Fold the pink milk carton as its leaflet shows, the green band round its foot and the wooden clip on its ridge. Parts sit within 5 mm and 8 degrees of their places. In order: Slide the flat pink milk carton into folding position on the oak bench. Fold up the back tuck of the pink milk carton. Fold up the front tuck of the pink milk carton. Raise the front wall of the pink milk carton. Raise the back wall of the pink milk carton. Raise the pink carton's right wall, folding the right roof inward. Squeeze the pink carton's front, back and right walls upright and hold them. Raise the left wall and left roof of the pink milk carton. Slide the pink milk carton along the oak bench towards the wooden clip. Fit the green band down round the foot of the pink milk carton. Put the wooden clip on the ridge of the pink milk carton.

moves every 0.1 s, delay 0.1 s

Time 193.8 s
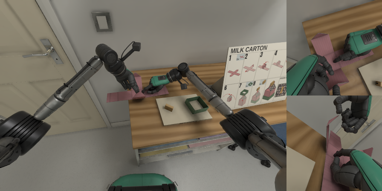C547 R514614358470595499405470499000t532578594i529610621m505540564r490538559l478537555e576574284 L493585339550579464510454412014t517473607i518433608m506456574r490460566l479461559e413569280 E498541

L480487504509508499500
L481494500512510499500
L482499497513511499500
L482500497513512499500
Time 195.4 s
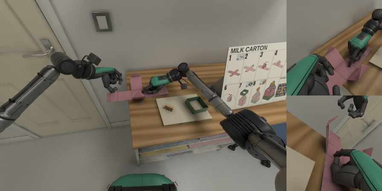C547 R514614358470595499405470499000t532578594i529610621m505540564r490538559l478537555e576574284 L469581338542590491466507406014t517473607i518433608m506456574r490460566l479461559e389568257 E498541

L485506501514513498500
L487509504514512499500
L488512506514512499500
L488513507514512499500
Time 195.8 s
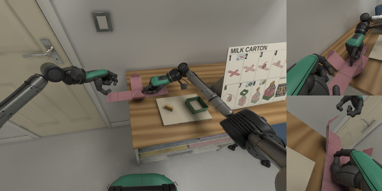C547 R514614358470595499405470499000t532578594i529610621m505540564r490538559l478537555e576574284 L463583339543590503451526417014t517473607i518433608m506456574r490460566l479461559e385568249 E498541

L489513507514512498500
L489513507514512498500
L489513508514512499500
L489513508514512499500
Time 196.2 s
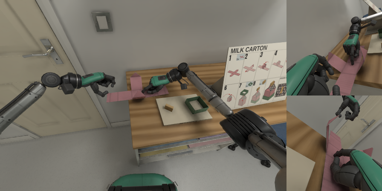C547 R514614358470595499405470499000t532578594i529610621m505540564r490538559l478537555e577574284 L458589342546588513438542434014t517473607i518433608m506456574r490460566l479461559e386572246 E498541

L490513507514512499500
L489513507514512499500
L489514507514512499500
L489513508515512499500
